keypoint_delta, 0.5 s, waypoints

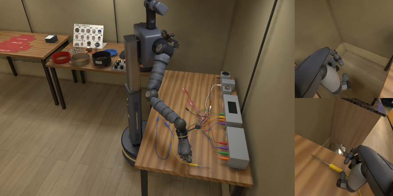R 254 1133 886, 34 94 -7, -15 -2 -99, 12, tips 17 27 106, 18 64 107, 6 43 74, -10 40 66, -21 39 59. L 278 1007 2146, 24 94 -25, -72 0 -69, 12, tips 17 -27 107, 17 -66 108, 6 -44 74, -10 -40 66, -21 -39 60. Base. Camera 2032, -1 60 80, 100 1 0

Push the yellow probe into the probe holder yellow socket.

R491521493497500495496501504t500501500i499502500m500500501r500500500l500499500 L500500500504500503497500497i500500500m500500500r500500500l500500500 B500500500
